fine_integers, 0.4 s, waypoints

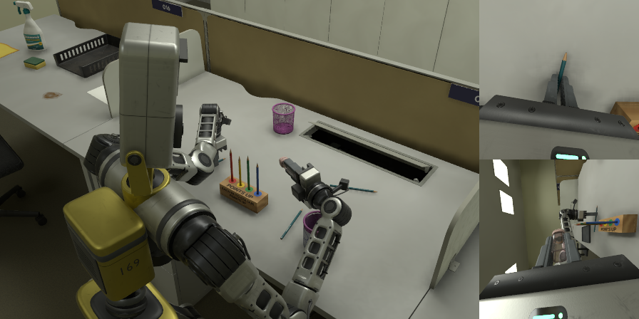R 461 -10 250, 21 98 0, 19 -4 -98, 21. L 506 416 12, 0 0 -100, -3 -100 0, 8. Base. Camera -295 -743 1053, 50 63 -59, 77 -64 -4
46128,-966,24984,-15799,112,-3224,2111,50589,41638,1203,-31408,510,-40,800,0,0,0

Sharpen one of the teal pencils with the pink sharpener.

46152,-931,24975,-15805,116,-3219,1229,50527,41712,2003,-31396,564,-31,44,-20,-9,3
